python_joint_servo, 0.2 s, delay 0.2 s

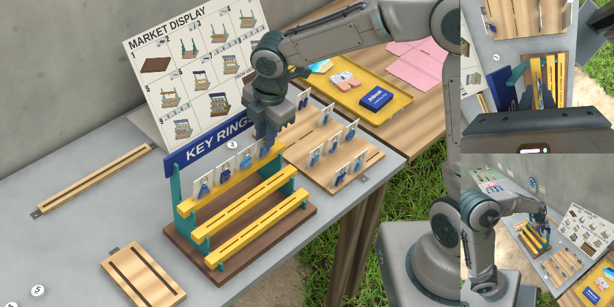R joints 66 15 35 113 -12 53 -65, 411 -258 996, 2 -4 -100, -64 77 -4, 18. Torso joints 479. Base. Camera 516 672 1895, -2 -70 -71, -100 3 0
arm.servo_j([1.155, 0.259, 0.612, 1.973, -0.210, 0.925, -1.129])
arm.gripper.move(0.018)
torso.move(0.479)
base.move(0.000, 0.000, 0.000)

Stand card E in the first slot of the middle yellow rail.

arm.servo_j([1.183, 0.173, 0.616, 1.859, -0.133, 1.102, -1.209])
